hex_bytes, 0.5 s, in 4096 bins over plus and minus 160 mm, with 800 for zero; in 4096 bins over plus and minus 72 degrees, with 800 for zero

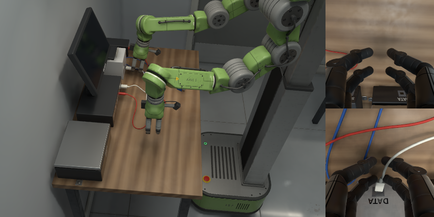R -67 1047 1244, -17 99 1, -6 0 -100, 6, tips 19 -12 146, 18 11 147, -18 12 147, -18 -12 148. L 20 974 817, 0 100 0, -6 0 -100, 22, tips 18 19 147, 18 -19 146, -18 -19 146, -18 19 146. Base. Camera 1086, 4 73 68, 100 -6 0

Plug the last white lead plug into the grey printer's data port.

800800800800800800FFF8008617FA8007A58078008387F78007C97F7800800800800800800D3C800800800800800800800800800800800800800800800
